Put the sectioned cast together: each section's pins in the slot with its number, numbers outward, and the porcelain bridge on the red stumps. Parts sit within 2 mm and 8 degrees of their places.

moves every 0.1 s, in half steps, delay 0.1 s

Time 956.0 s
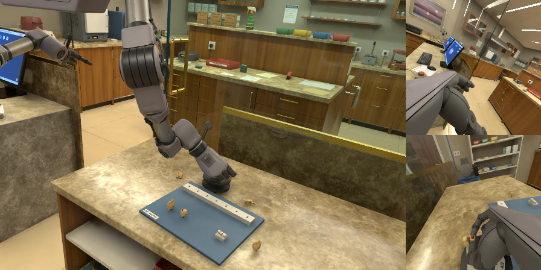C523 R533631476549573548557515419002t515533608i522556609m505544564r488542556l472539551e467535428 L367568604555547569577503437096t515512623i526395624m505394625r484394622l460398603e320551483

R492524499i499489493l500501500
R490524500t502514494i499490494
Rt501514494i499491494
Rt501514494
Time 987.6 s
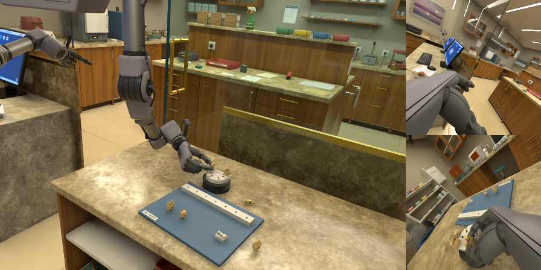C523 R518629485593528475469520407006t513531624i522559624m505545563r488543556l472540551e454558474 L366568604555547569578503437096t515512623i526395624m505394625r484394622l460398603e320551483

R492516496
R492516496
hold
R492512496
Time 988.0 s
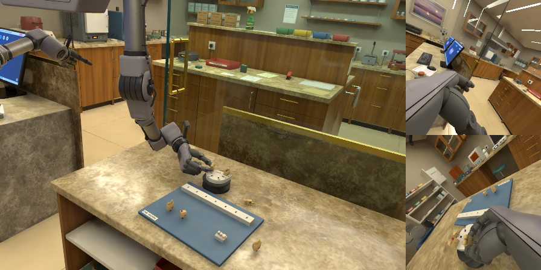C523 R517631485593527475469520407007t516530624i522559625m505545563r488543556l472540551e454559476 L367568604555547569578503437096t515512623i526395624m505394625r484394622l460398603e320551483

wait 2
R495508496
R495506496
R499502498
R500498500
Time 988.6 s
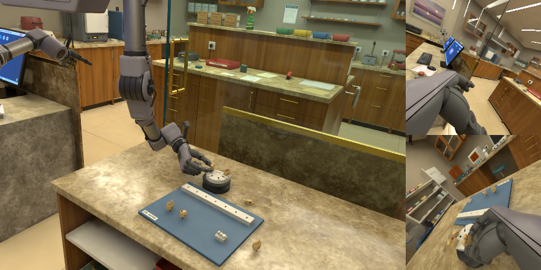C523 R517631485593528475469520407007t516530624i522559625m505545563r488543556l472540551e454559476 L367568604555547569577503437096t515512623i526395624m505394625r484394622l460398603e320551483

R500496500
hold
R502498499500500500500
Rt506527489i498476488
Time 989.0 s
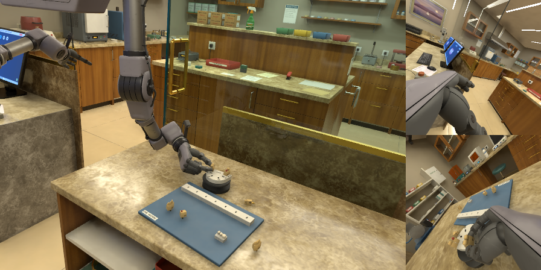C523 R518630485592528474468520407006t513531624i522559625m505545563r488543556l472540551e454559475 L366568604555547569577503437096t515512623i526395624m505394625r484394622l460398603e320551483

hold
hold
Rt503514496i499487495
Rt499500500i500499500
Rt500499500i500501500
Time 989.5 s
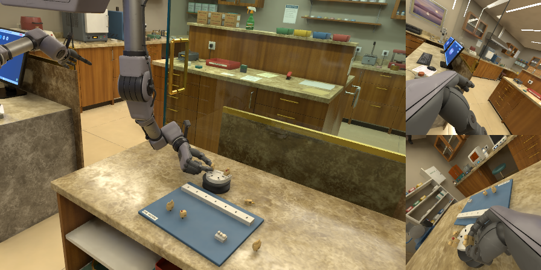C523 R518630485592528474468520407007t514531624i522559625m505545563r488543556l472540551e454559475 L366567605555547569577503437096t515512623i526395624m505394625r484394622l460398603e320551483

hold
Rt500500499i500501500
Ri500501500
Rt500496500i500505500m500500501
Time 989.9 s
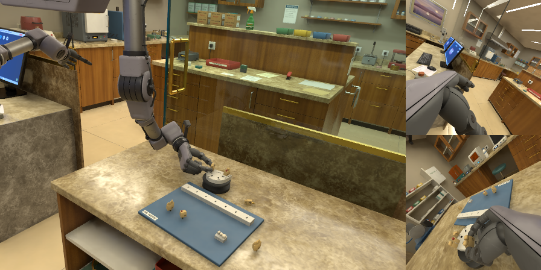C523 R518630485592528474468520407010t513528624i522561625m505545563r488543556l472540551e454559475 L366567604555547569577503437096t515512623i526395624m505394625r484394622l460398603e320551483

Rt501495500i500506500m500499505r500498504l500499504
Rt502496501m500500506r500497506
Rt502499501m500500506r500498507l500499505
Rm500500506r500499506l500499504
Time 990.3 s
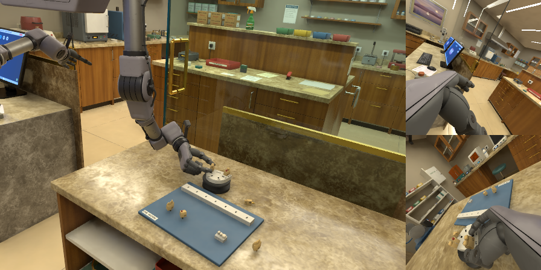C523 R518630485592528474468520407017t514523624i522567625m505544568r489541560l473539555e454559475 L366568604555547569577503437096t515512623i526395624m505394625r484394622l460398603e320551483

Rm500499505r500500504l500499504
R498498501i500501501
R496492501r500500501
R493484500m500500501r500500501
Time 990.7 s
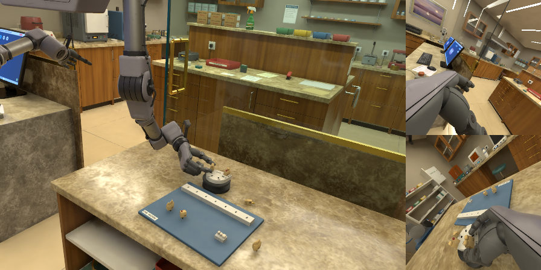C523 R518630485592528474468520407017t515524625i522568626m505543574r489540565l473538559e454559475 L366568604555547569577503437096t515512623i526395624m505394625r484394622l460398603e320551483

R490472503
R488462504
R490458503
R493462500
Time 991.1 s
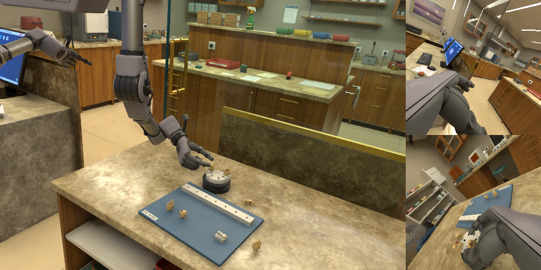C523 R516624486592529475468520407017t515524625i522569626m505543574r489540566l473538559e452558471 L366568604555547569577503437096t515512623i526395624m505394625r484394622l460398603e320551483

R497472500
R498482501
hold
hold
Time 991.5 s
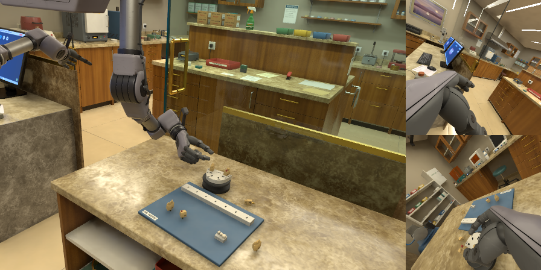C523 R515618486592529475468520407017t515524625i522569626m505543574r489540566l473538559e451557466 L366568604555547569577503437096t515512623i526395624m505394625r484394622l460398603e320551483

hold
B498499500
B492496500
B484492500
B476487500
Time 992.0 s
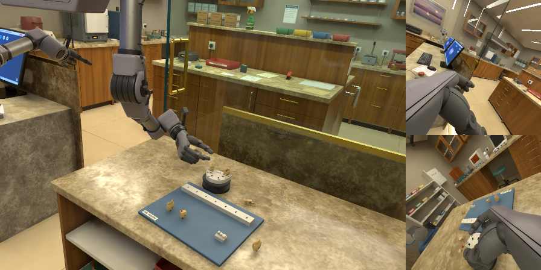C523 R515618485592528474468520407017t515524625i522569626m505543574r489540566l473538559e451557465 L366567604555547569577503437096t515512623i526395624m505394625r484394622l460398603e320551482

B468483500
B460479499
B453476499
R500500497 B448474500
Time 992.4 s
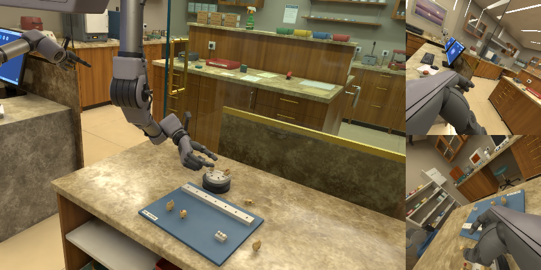C523 R518618471592528474468520407017t515524625i522569626m505543574r489540566l473538559e454557451 L370567590555547569577503437096t515512623i526395624m505394625r484394622l460398603e324551469

B443471500
B439469500
B437467500
B435466500
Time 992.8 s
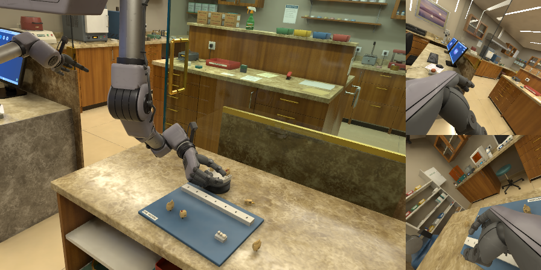C523 R524618446592528474468520407017t515524625i522569626m505543574r489540566l473538559e460557426 L376568565555547569577503437096t515512623i526395624m505394625r484394622l460398603e329551444

B435467500
B435467499
B437468499
B441469500
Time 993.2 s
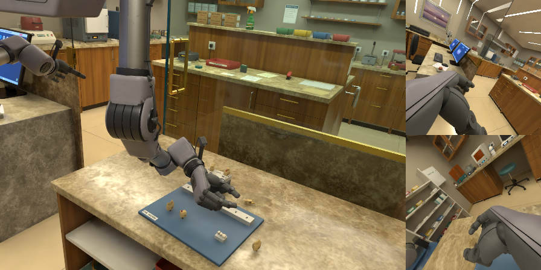C523 R531618416592528474468520407017t515524625i522569626m505543574r489540566l473538559e467557397 L383568535555547569577503437096t515512623i526395624m505394625r484394622l460398603e336551414

B445472500
B451475500
B457478500
B463481500
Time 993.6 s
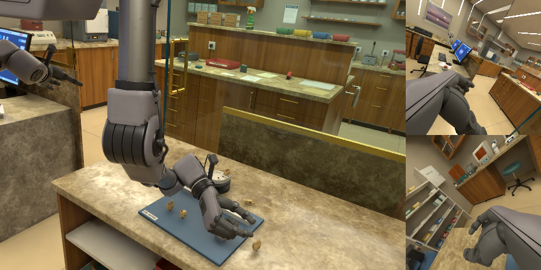C523 R537618391592528474468520407017t515524625i522569626m505543574r489540566l473538559e473557371 L389568510555547569577503437096t515512623i526395624m505394625r484394622l460398603e343551389

B471485500
B479489500
B487493500
hold
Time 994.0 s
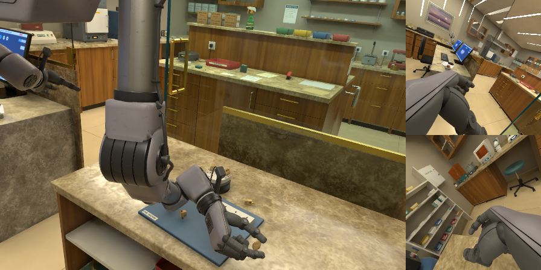C523 R541618377592528474468520407017t515524625i522569626m505543574r489540566l473538559e477557357 L393568496555547569577503437096t515512623i526395624m505394625r484394622l460398603e346551375

hold
hold
hold
hold
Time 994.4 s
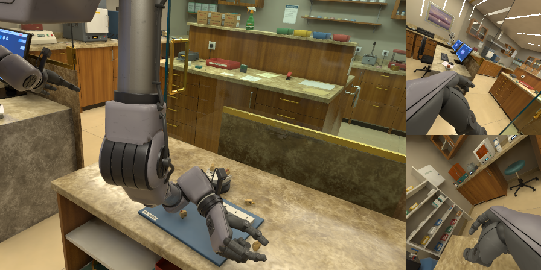C523 R541618376592528474468520407017t515524625i522569626m505543574r489540566l473538559e477557356 L393567495555547569577503437096t515512623i526395624m505394625r484394622l460398603e346551374

hold
R500500503503500498500
R498502507509502495500
R495504514518502491500
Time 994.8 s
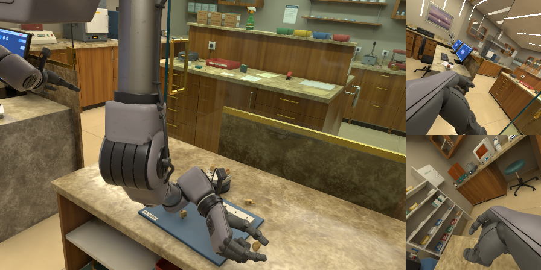C523 R541618376593528474468522408017t515524625i522569626m505543574r489540566l473538559e477557356 L393568495555547569577503437096t515512623i526395624m505394625r484394622l460398603e346551374

R495504519525504486500
R494504522528504484500
R494504525531506481500
R492506526532506483500
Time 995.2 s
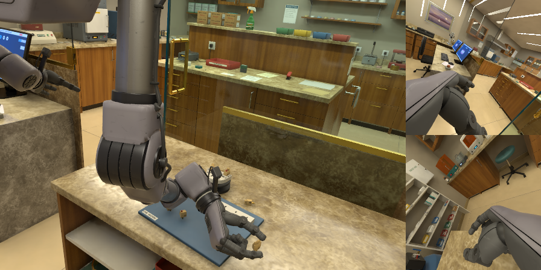C523 R540619380594523476469541414017t515524625i522569626m505543574r489540566l473538559e476557356 L393568495555547569577503437096t515512623i526395624m505394625r484394622l460398603e346551374

R494506528534506482500
R494504528534504482500
R494504528534504482500
R494506528533506484500
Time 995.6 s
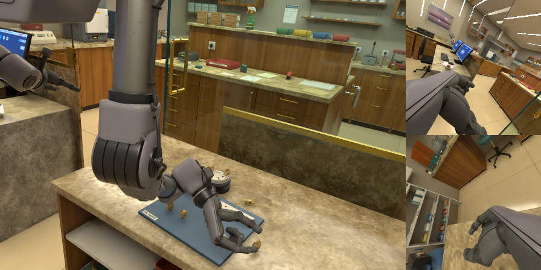C523 R539620386596515477473563428017t515524625i522569626m505543574r489540566l473538559e474557357 L393568495555547569577503437096t515512623i526395624m505394625r484394622l460398603e346551374

R494506528535506483500
R494504528532506483500
R494504528532506483500
R495504529533506484500
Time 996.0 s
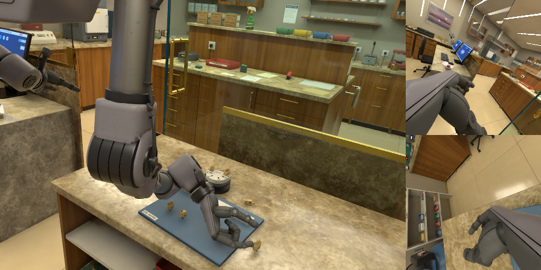C523 R538621391596509475479582446017t515524625i522569626m505543574r489540566l473538559e472557358 L393568495555547569577503437096t515512623i526395624m505394625r484394622l460398603e346551374

R498504530533504484500
R496504528532506486500
R495504529532506486500
R495504529535506486500
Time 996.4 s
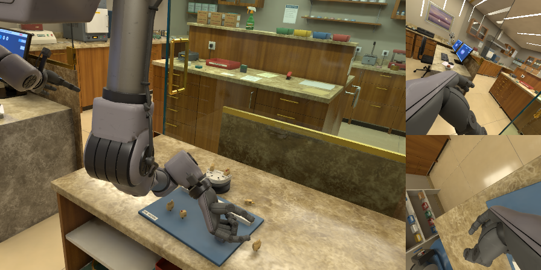C523 R537621397596504472487594468017t515524625i522569626m505543574r489540566l473538559e470557359 L393568495555547569577503437096t515512623i526395624m505394625r484394622l460398603e346551374

R496504528535506486500
R498504530535506486500
R499502531533506487500
R498504530534506489500
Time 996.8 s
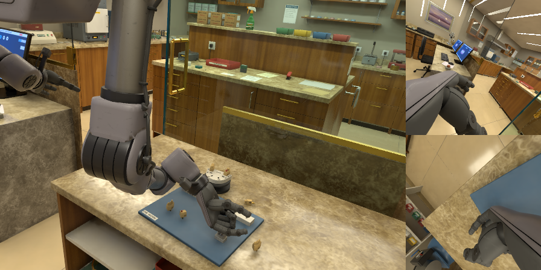C523 R536622403595501468497600493017t515524625i522569626m505543574r489540566l473538559e469558360 L393568495555547569577503437096t515512623i526395624m505394625r484394622l460398603e346551374

R499504531535506490500
R499504531535506490500
R500504533535506490500
R500506533538506491500
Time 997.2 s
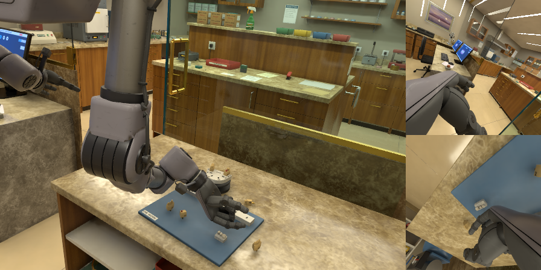C523 R536623410593502464505598518017t515524625i522569626m505543574r489540566l473538559e468558362 L393568495555547569577503437096t515512623i526395624m505394625r484394622l460398603e346551374

R499506531537506492500
R500504530535506493500
R502504532536506495500
R503504530535506496500
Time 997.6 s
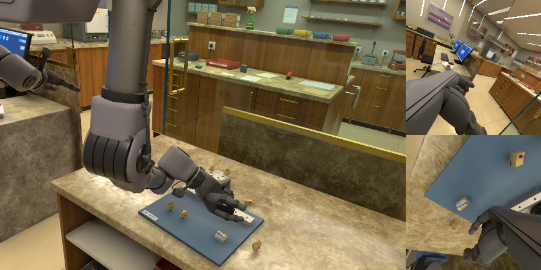C523 R536624416591507460512590542017t515524625i522569626m505543574r489540566l473538559e468558363 L393568495555547569577503437096t515512623i526395624m505394625r484394622l460398603e346551374

R503506530538506496500
R504506532536506498500
R504506532536504498500
R504504532536504498500
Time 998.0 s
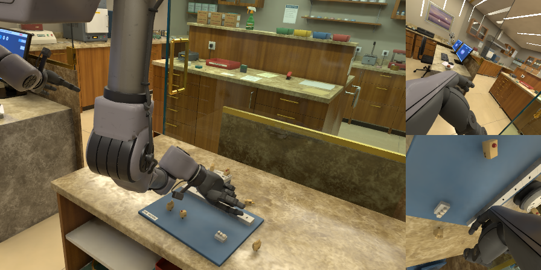C523 R537625423590515458517576563017t515524625i522569626m505543574r489540566l473538559e469558364 L393568495555547569577503437096t515512623i526395624m505394625r484394622l460398603e346551374

R504506532537506499500
R507506535538506501500
R507506535538506504500
R506506534536506505500
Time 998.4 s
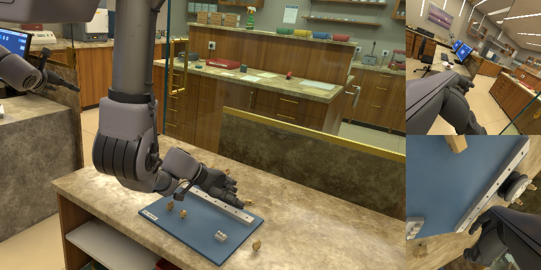C523 R538627430588525460520556580017t515524625i522569626m505543574r489540566l473538559e471558365 L393568495555547569577503437096t515512623i526395624m505394625r484394622l460398603e346551374

R506506534536504505500
R508506534536504505500
R511508534536504508500
R510506535534506509500
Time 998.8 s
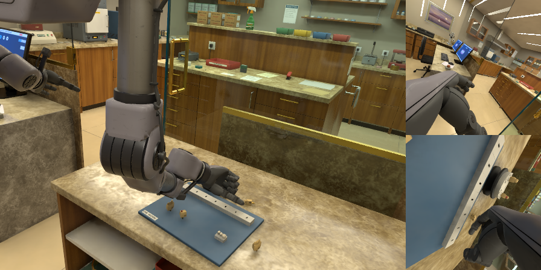C523 R539629437586537465522535591017t515524625i522569626m505543574r489540566l473538559e474559366 L393568495555547569577503437096t515512623i526395624m505394625r484394622l460398603e346551374

R508506534536506510500
R508506534536504510500
R510506533534504512500
R511506534533504513500
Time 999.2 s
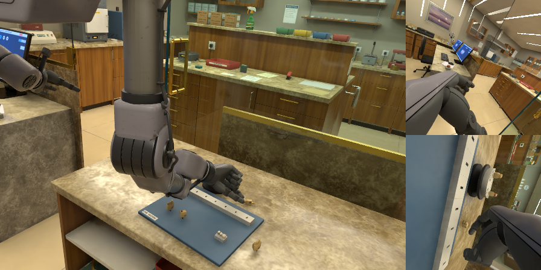C523 R541631444582551473524512596017t515524625i522569626m505543574r489540566l473538559e478559368 L393568495555547569577503437096t515512623i526395624m505394625r484394622l460398603e346551374

R511506534533504513500
R512504531531506511500
R509504528527504512500
R507502522520502510500
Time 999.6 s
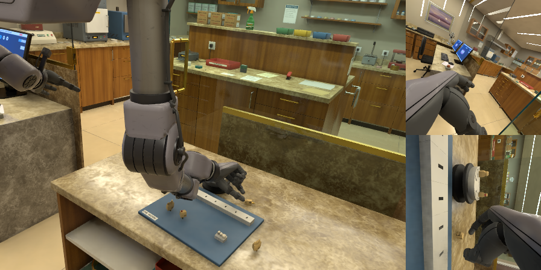C523 R543632451576562483527493596017t515524625i522569626m505543574r489540566l473538559e482559370 L393568495555547569577503437096t515512623i526395624m505394625r484394622l460398603e346551374

R504502512513502507500
R502500506
R500500503503500500500
hold
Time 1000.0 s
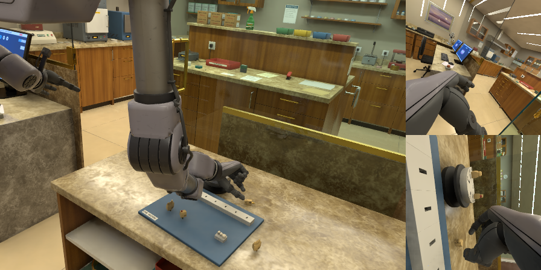C523 R544632454573567487529486595017t515524625i522569626m505543574r489540566l473538559e484559372 L393568495555547569577503437096t515512623i526395624m505394625r484394622l460398603e346551374

hold
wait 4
R498500501
hold
hold
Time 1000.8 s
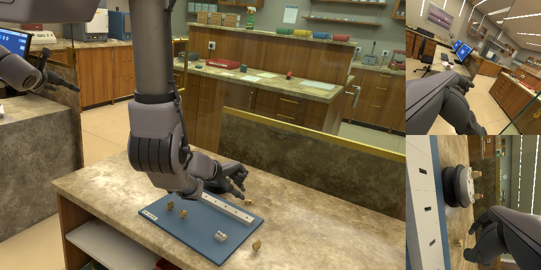C523 R544632454574567488529486595017t515524625i522569626m505543574r489540566l473538559e484559372 L393568495555547569577503437096t515512623i526395624m505394625r484394622l460398603e346551374

hold
R504506502t500502500i500498500
R510514503
R517522502
R520528503502498499500
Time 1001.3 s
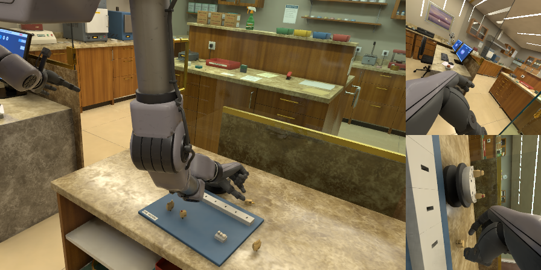C523 R545634455574566488529486595014t515526625i522567626m505543574r489540566l473538559e485559373 L393568495555547569577503437096t515512623i526395624m505394625r484394622l460398603e346551374

R520530500
R517528499
R512520499
R507512500
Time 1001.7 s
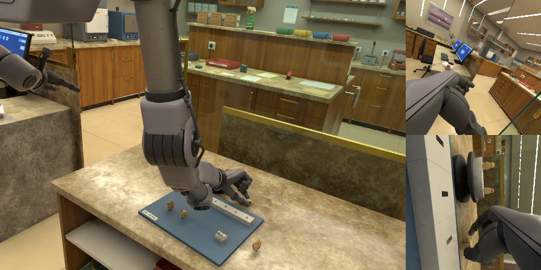C523 R548640455574566489528485595014t515526625i522567626m505543574r489540566l473538559e489558377 L393568495555547569577503437096t515512623i526395624m505394625r484394622l460398603e346551374

hold
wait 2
Rt500504500i499495500
Rt500506500i499493500
Ri499493500
